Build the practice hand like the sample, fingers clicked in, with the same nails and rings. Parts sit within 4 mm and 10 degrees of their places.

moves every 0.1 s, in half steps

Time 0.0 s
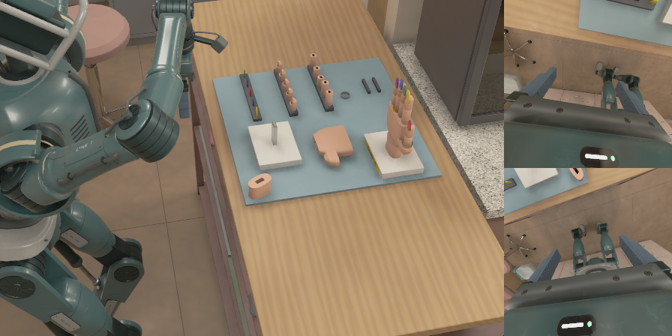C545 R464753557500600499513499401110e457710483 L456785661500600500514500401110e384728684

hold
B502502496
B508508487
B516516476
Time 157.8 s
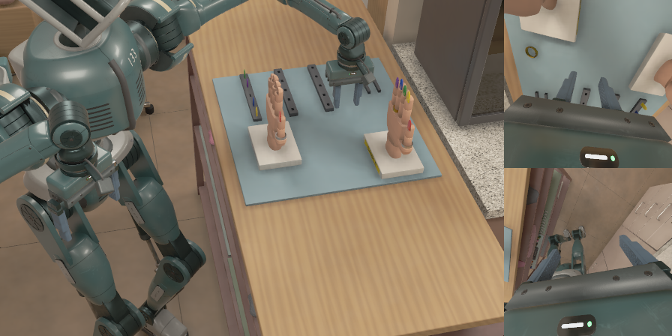C545 R427753473500600499440499420110e361731461 L560810619501600500402501481042e507750673

L495500525 B501500490
L495500523500498502500 B501500491
L496500517500498500500 B501499493
L497500510500498500500 B501499495
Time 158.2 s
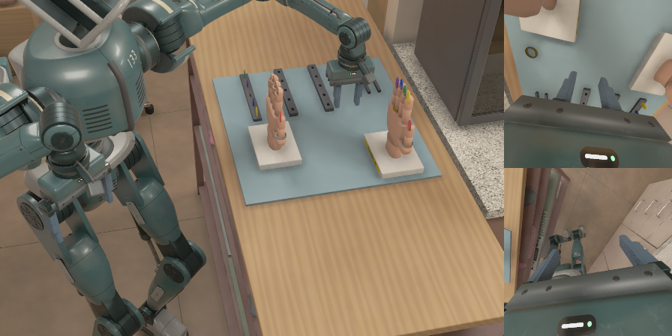C545 R424753472500600499437499422110e358731462 L561810619501600500402501482042e507752673

L497500509500498500500 B500500496
hold
hold
hold
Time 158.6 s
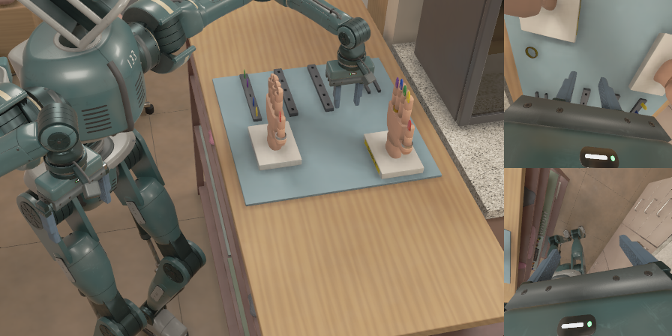C545 R424753472500600499437499422110e357731462 L561810619501600500402501481042e507752673

L500500500
hold
hold
L504500501
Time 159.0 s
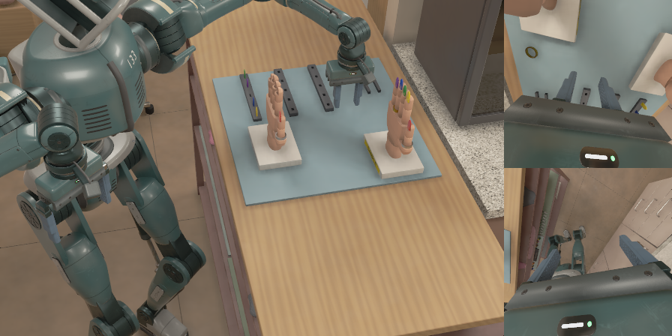C545 R424753472500600499437499422110e357731462 L561810619501600500402501482042e507752673

L510502502
L529508506
L551512512
L571518517
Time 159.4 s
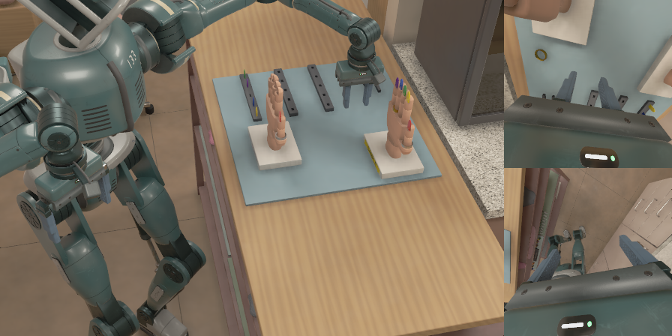C545 R424753472500600499437499422110e357731462 L569812621501600500402501481042e510751670

L584522519
L590524520
L591524522500498498500
L578524520
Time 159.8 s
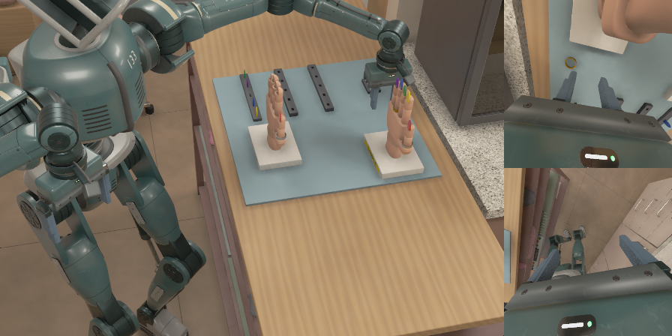C545 R424753472500600499437499422110e357731462 L588817625500600500402500481042e518751656

L563524514
L538524508
L517526503
L506520501
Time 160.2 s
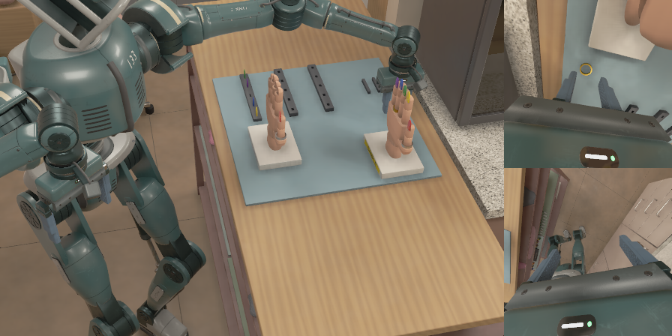C545 R424753472500600499437499422110e357731462 L595823627501600500402501481042e523755645

L502514500
hold
hold
hold
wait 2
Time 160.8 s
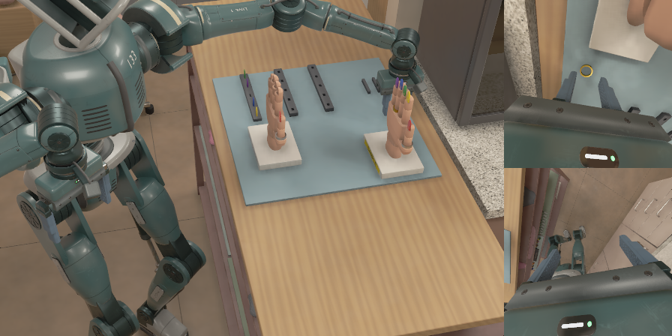C545 R424753472500600499437499422110e357731462 L595824627501600500402501481042e523756645

L502506500
L504514499
L504530499
L504540501502498500500
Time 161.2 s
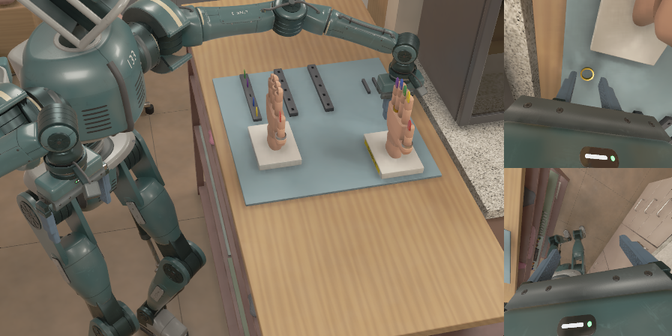C545 R424753472500600499437499422110e357731462 L596828627501600500402501480042e523758643

L504534499
L502518500
L500506502
L500502500
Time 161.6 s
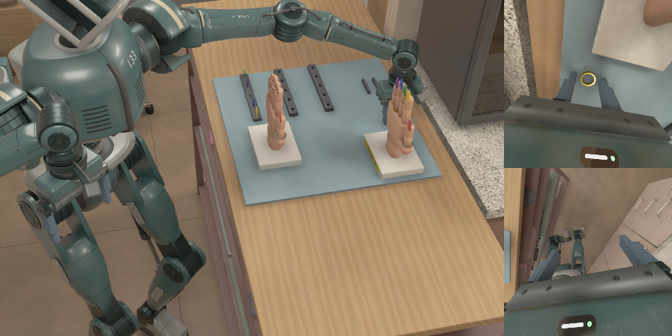C545 R424753472500600499437499422110e357731462 L596832627501600501402501480042e524761641

L500500500500500500460
L500500500500500500460
L500500500500500500464
hold
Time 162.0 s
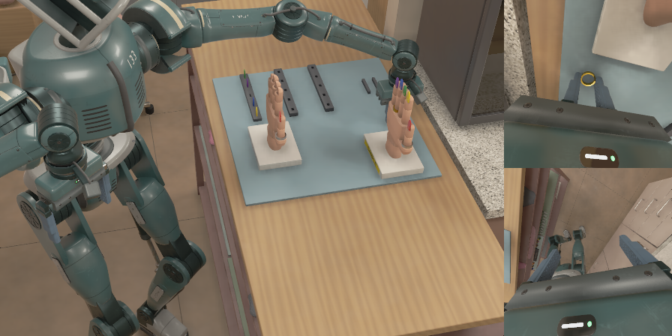C545 R424753472500600499437499422110e357731462 L596832627501600500402501480025e524761641

hold
L500496500
L500490500
L496480499e501482508
Re500500500 L490472498e495474519
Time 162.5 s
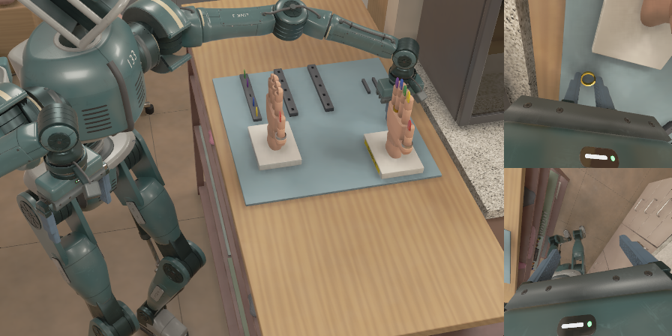C545 R424753472500600499437499422110e357731462 L596830627501600501402501480025e523759642

L473458494
L454448491
L439436487
L429434485
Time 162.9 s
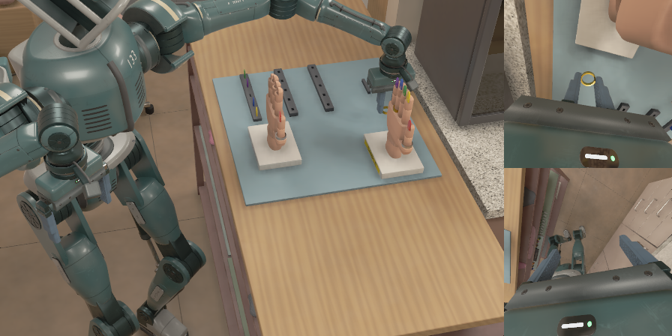C545 R424753472500600499437499422110e357731462 L587819625502600501402502480025e518751656

L425434483498502502500
L425436483
L425436483
L427436483
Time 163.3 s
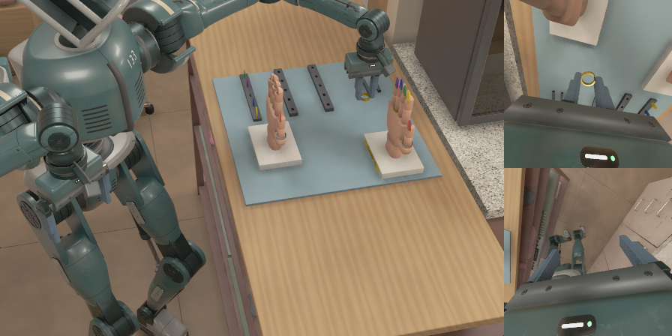C545 R424753472500600499437499422110e357731462 L571805622502600500402502480025e511750669

L437444486
L450456490
L469474493
L485488496
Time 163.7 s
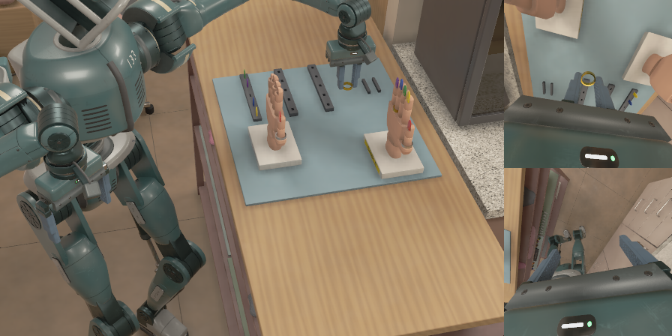C545 R424753472500600499437499422110e357731462 L559795619502600500402502480025e507751673

L495496497500500502500
hold
L500500500
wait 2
L501500496 B499501501
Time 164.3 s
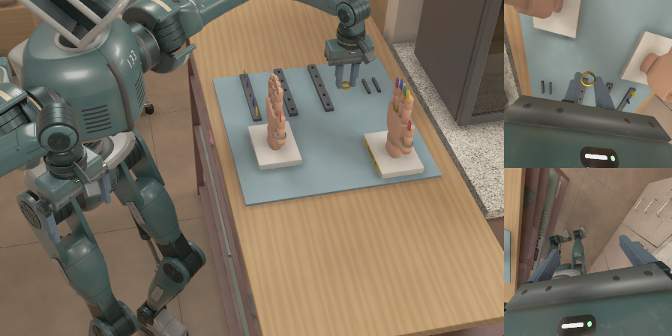C545 R424753472500600499437499422110e357731462 L559795619501600500402501480025e507750673

L502500488500502500500 B498501503
L505500481 B497502505
L506500473500502500500 B496503507
L507500465500504500500 B495505509
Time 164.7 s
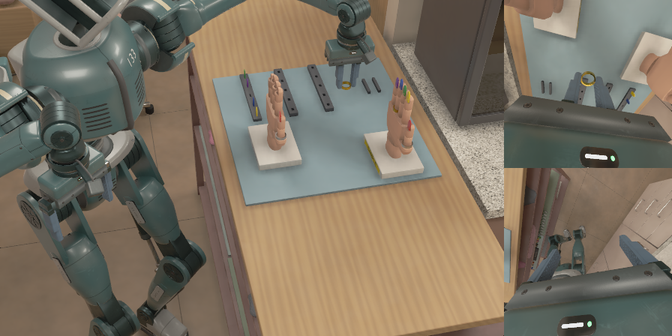C545 R425753474500600499438499422110e359731463 L559795619501600501402501480025e508749673

L507500461500506500500e518482473 B494506511
L508500455498506500500e520478469 B493506513
L511500446498506498500 B492507514
L511500440500506498500 B491508516
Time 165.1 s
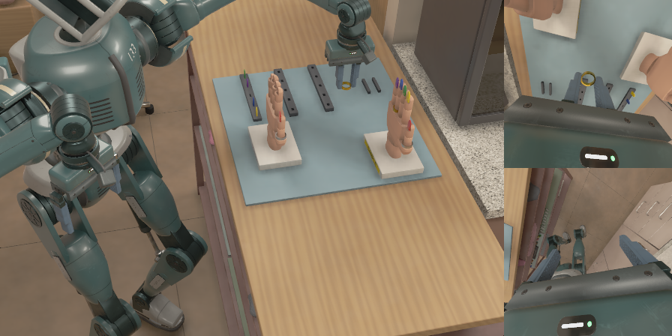C545 R428754479500600499441499419110e363731465 L559795619501600500402501481025e508745675

L512500436500506500500 B490509517
L512500433500508500500 B489509519
L513500429500508500500 B489509520
L513500425498508500500 B489510521
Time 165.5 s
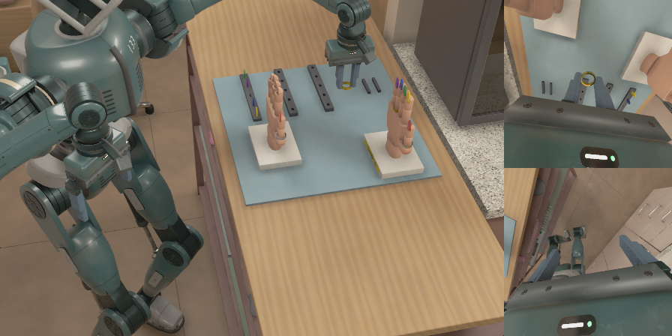C545 R433753487500600499446499416110e368731469 L559795619501600501402501481025e509742675

L514500421498508500500 B488510521
L516500419500508500500 B487511522
L513500418500508500500e525484428 B487511522
L514500418500510498500e522488428 B487511522
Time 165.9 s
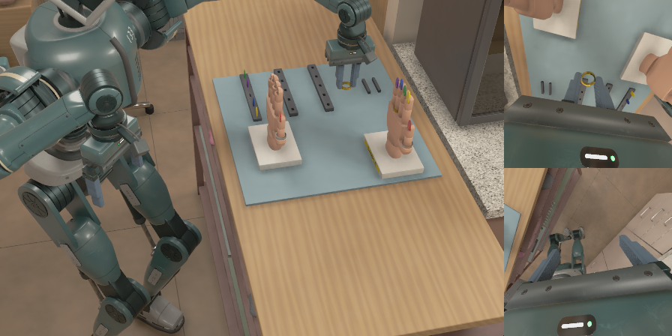C545 R438753496500600499451499413110e375731474 L559795619500600500402500480025e508740674

L516500420500510498500e521496428 B488510522
L513500420500508500500e519502429 B488510522
L514500423498508500500e516498429 B488510521
L513502425498508500500 B488510521
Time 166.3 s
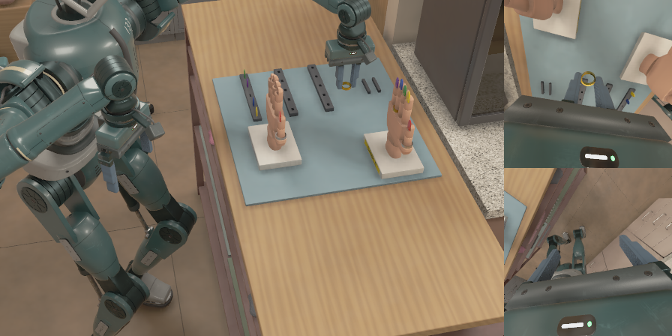C545 R443753505500600499457499410110e381731480 L559795619501600500402501480025e505739672

L512500429500508500500 B488510520
L513500431500508500500 B489510519
L511500437500506498500 B490509518
L510500441500506498500 B491508516
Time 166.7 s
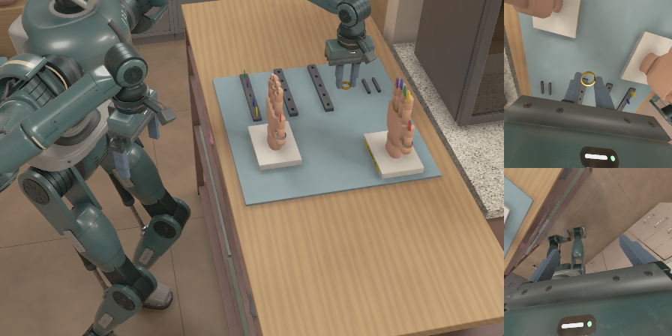C545 R446753514500600499462499407110e386731485 L559795620501600500402501480025e502741669

L510502447500506500500 B492507515
L507500453500506500500 B493506513
L507500459500504500500 B493505511
L506500465500504500500 B494505509
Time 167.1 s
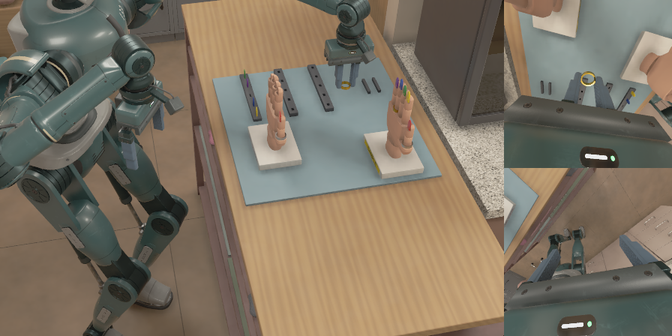C545 R448753520500600499466499406110e389731488 L559795620501600500402501480025e498743665

L505500472 B496504508
L506500481500502500500 B497503506
L504502489 B498502504
L499500494
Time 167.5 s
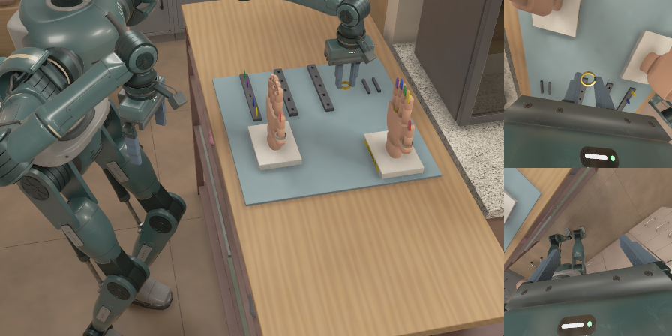C545 R449753523500600499468499405110e390731490 L559795620500600500402500480025e496744661

hold
hold
hold
hold
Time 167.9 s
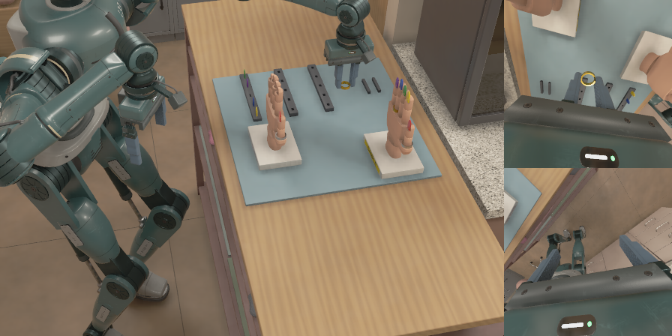C545 R449753523500600499468499405110e391731490 L559795620501600500402501480025e496744661

L494496499
L487492495
L470478488
L451466482
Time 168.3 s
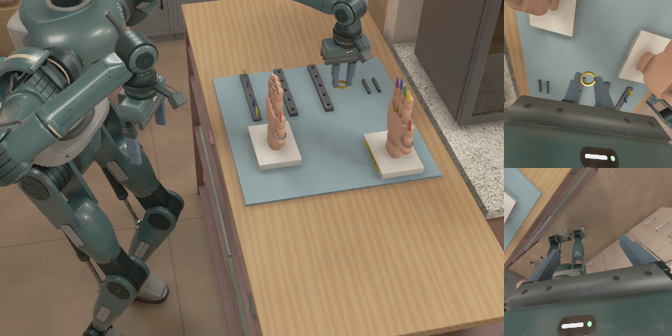C545 R449753523500600499468499405110e391731490 L555793619501600500402501480025e496742665

L432454476
L418446473
L412444470500502500500e489458532
L410446469e487456524
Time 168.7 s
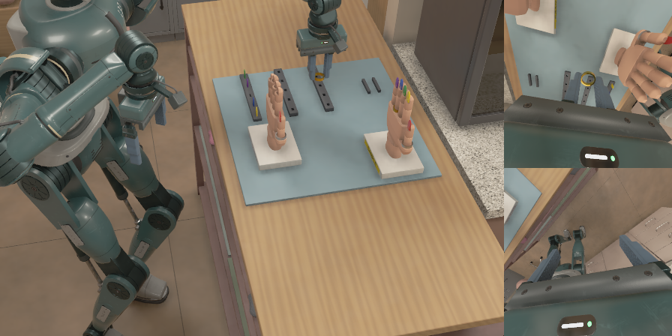C545 R449753523500600499468499405110e391731490 L538782613502600500402502480025e494734674

L408446469
L410448469
L420456473
L435468478
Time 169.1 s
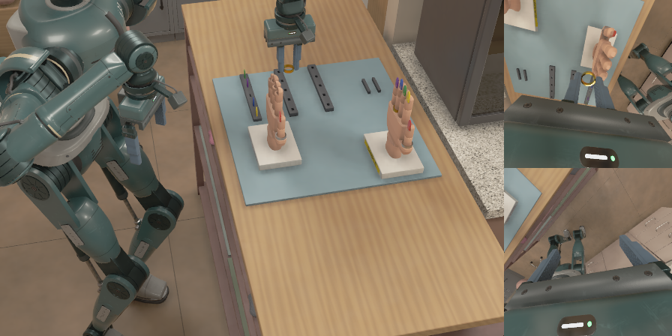C545 R449753523500600499468499405110e390731490 L520772607502600500402502480025e492726677

L458490485
L479512492
L495520497500500500500
L500516500
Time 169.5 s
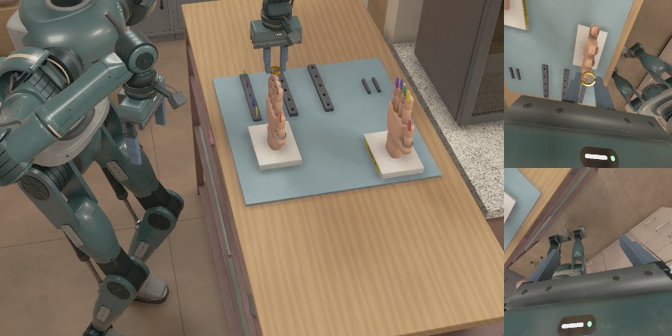C545 R449753523500600499468499405110e390731490 L514772605501600501402501480025e492726677

L500508500
hold
hold
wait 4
L500506502e498496502
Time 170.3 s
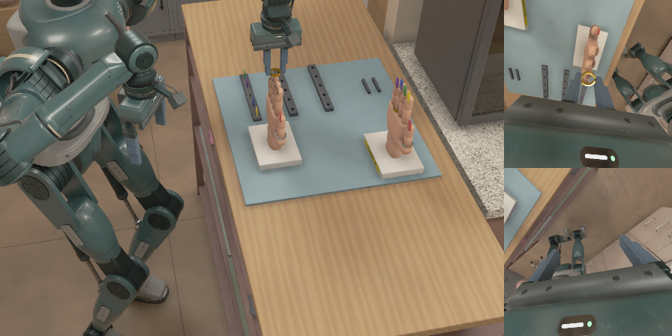C545 R449753523500600499468499405110e390731490 L514773605502600500402502480025e492726677

L499512504
L499518506
L499526506
L499530504
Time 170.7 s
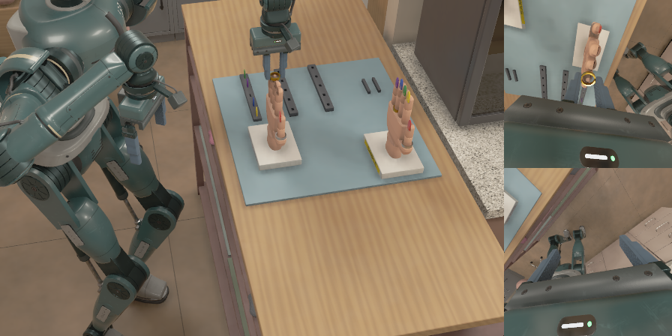C545 R449753523500600499468499405110e391731490 L513778607501600500402502480025e492727678

L500530502
L500532500
L502536500
L502546500
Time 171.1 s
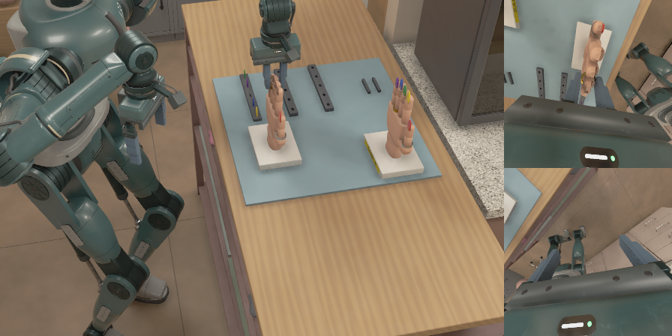C545 R449753523500600499468499405110e391731490 L513785607501600500402501480026e493731679

L500554500e506518499
L500554500e505514497
L500540500e505514497
L498526500
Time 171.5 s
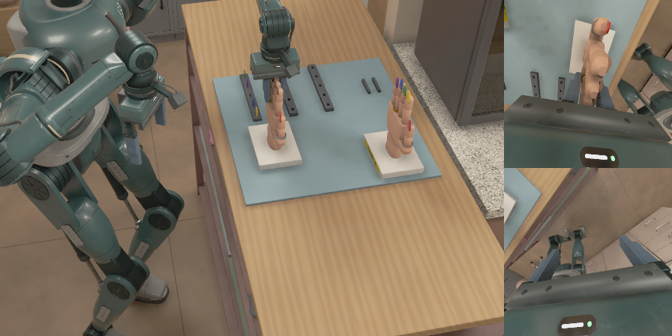C545 R449753523500600499468499405110e391731490 L513796607501600500402501481025e494735679

L500514500500498500500
hold
hold
hold
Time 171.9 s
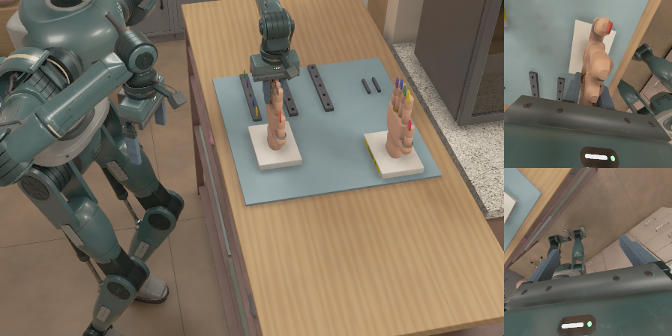C545 R449753523500600499468499405110e391731490 L513796607501600501402501480025e494735679

hold
hold
L500504500500502500515
hold
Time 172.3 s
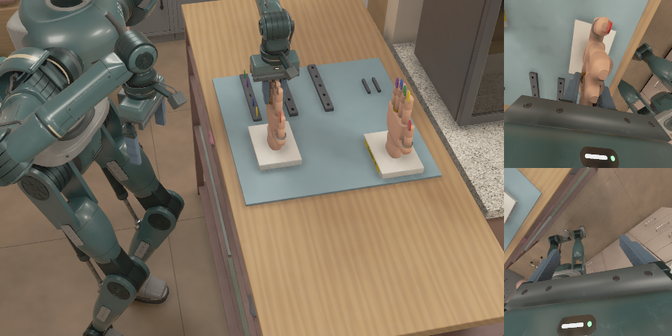C545 R449753523500600499468499405110e391731490 L513796607501600501402501480032e494735679

hold
hold
L500496500
L500492500
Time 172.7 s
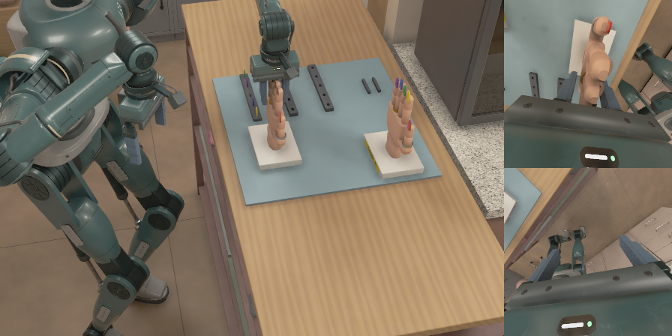C545 R449753523500600499468499405110e391731490 L513796607501600501402501481040e494735679

L500476500
L500452500
L498430508
L492418517
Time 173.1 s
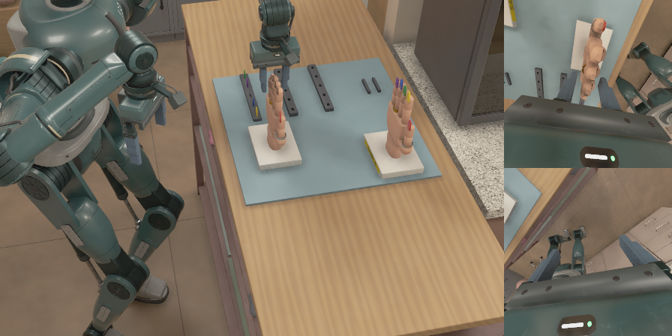C545 R449753523500600499468499405110e391731490 L513785608502600500402502480040e493732680

L487426532500500500478e484464529
L479448551
L475484564
L473524570
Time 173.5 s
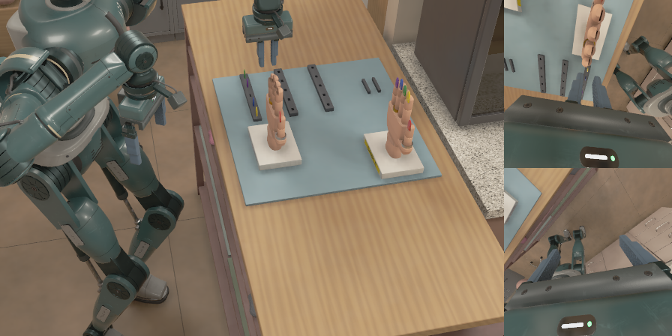C545 R449753523500600499468499405110e391731490 L508777619502600500402502480018e490727690

L474558566
L478580557
L483592543e493536543
L487600532e496532530
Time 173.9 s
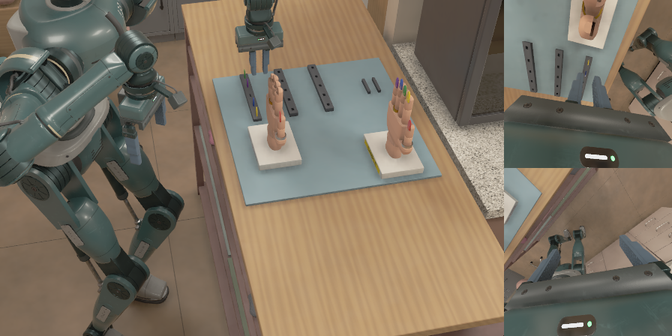C545 R449753523500600499468499405110e391731490 L504795630501600500402501480018e488734703

L491600523502498500500e502538519
L495598515e507542507
L498590510e508540500
L499572504e507530497
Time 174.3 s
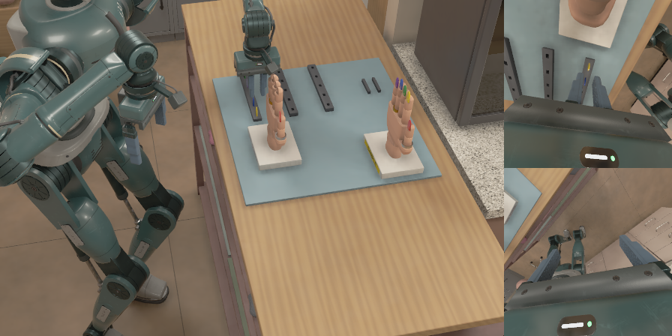C545 R449753523500600499468499405110e391731490 L503815633501600501402501480018e489743705

L500550500
L500528500
L500512500
L500504500
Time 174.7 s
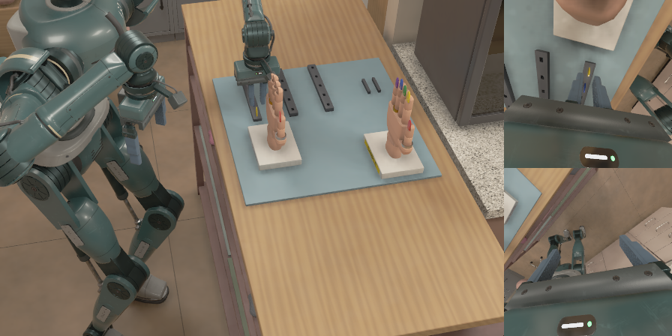C545 R449753523500600499468499405110e391731490 L503820633501600501402501480018e490746705

hold
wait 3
L500504500
L500510500
L498522500500502500500
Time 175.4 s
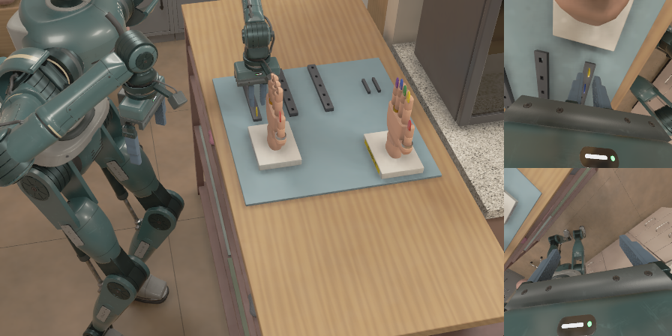C545 R449753523500600499468499405110e391731490 L503821633501600501402501480018e490747705

L498530500
L498524500
L498514500
L500506500
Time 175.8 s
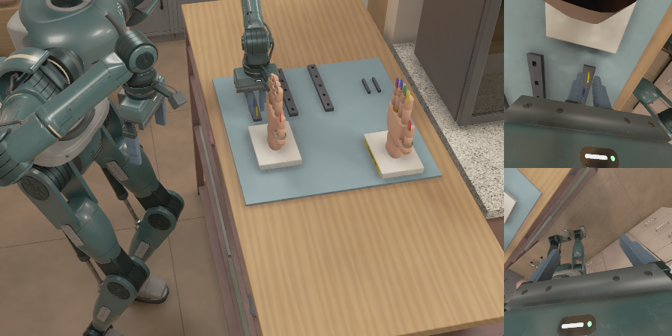C545 R449753523500600499468499405110e391731490 L502826633501600501402501481018e490749704

hold
hold
L500500500500500500482
hold
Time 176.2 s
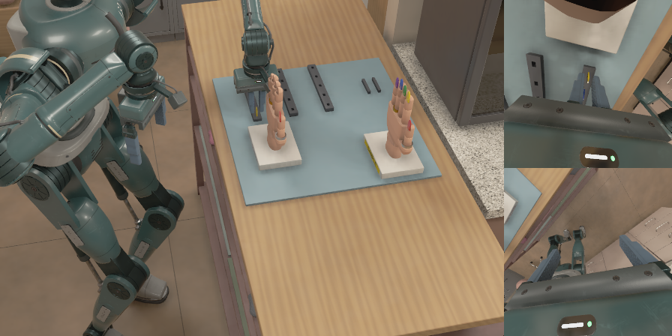C545 R449753523500600499468499405110e391731490 L502826633501600501402501481010e490749704

hold
hold
L500498500
L500494500
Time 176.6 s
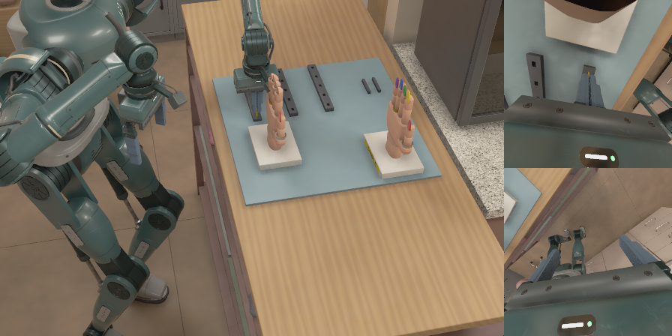C545 R449753523500600499468499405110e391731490 L502826633501600501402501481002e490749704

L500486500
L500466498
L500442498
L501422496e493462507
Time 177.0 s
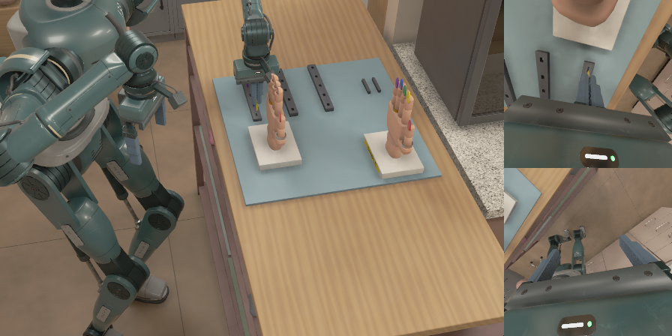C545 R449753523500600499468499405110e391731490 L503817633501600501402501481002e490746705

L502406492e492454500
L503400484500500502500e495458493
L507400477e497458485
L508400471500500500500e499456475
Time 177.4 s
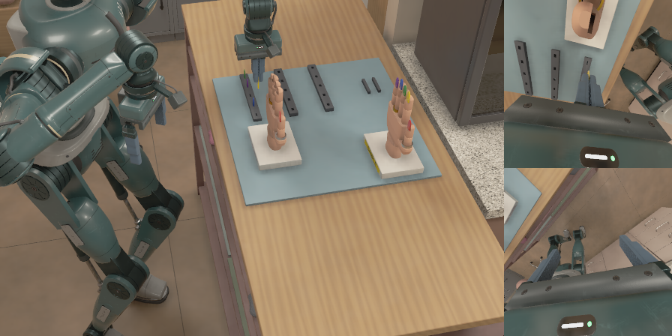C545 R449754523500600499468499405110e391731490 L504795629501600501402501480002e488737703

L510402463e501456465
L514408454e503456454
L517414446
L519422437
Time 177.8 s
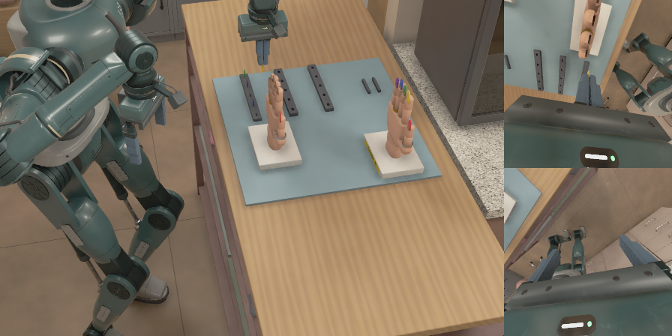C545 R449753523500600499468499405110e391731490 L507776619501600501402501480002e489727694

L521432429
L522442421
L525454417
L524476421
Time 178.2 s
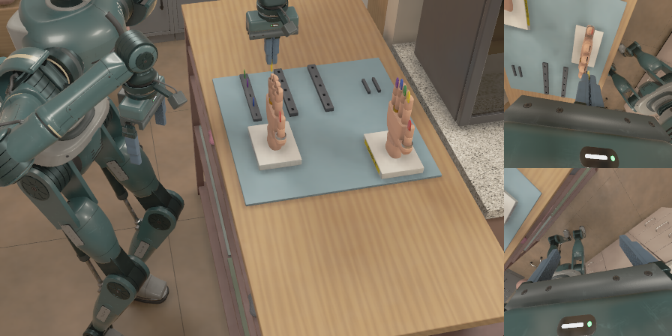C545 R449753523500600499468499405110e391731490 L512764602501600501402501480002e490722675

L520496433e497496428
L512514460e498502459
L505524485e502508488
L503524496
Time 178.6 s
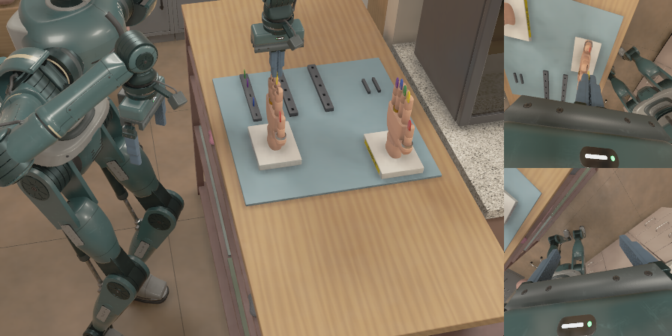C545 R449753523500600499468499405110e391731490 L514767594501600501402502480002e490723664

L502516498
L500508500
hold
hold
L500500500
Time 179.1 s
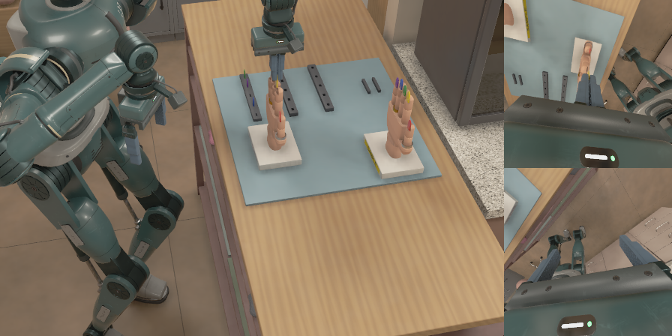C545 R449753523500600499468499405110e391731490 L514769594502600501402502480002e490724665

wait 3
L502506500
L502512502
L504518503502500500500
L504522501
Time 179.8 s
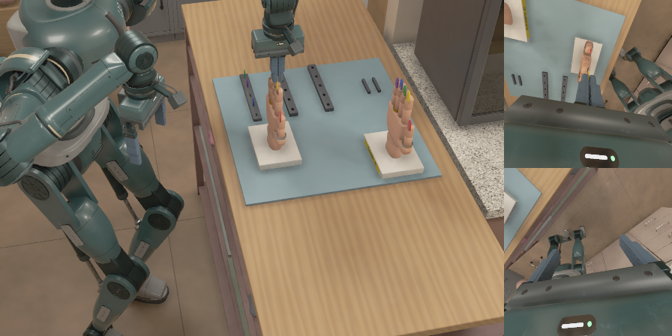C545 R449753523500600499468499405110e391731490 L514771594501600502402502480002e491725665

L502524500
L500522500
L500516500
L500512500
